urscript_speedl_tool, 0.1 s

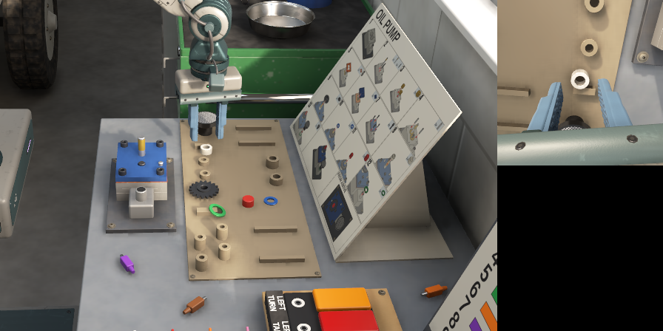R -38 722 1254, 0 100 0, -96 0 -27, 37. Base. Camera 766, 3 53 85, 100 -5 0

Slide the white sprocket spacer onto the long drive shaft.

speedl(in_tool([0.000, -0.001, 0.026, 0.00, 0.00, 0.00]), a=5)
rq_move(169)
set_base([0.000, 0.000, 0.00])
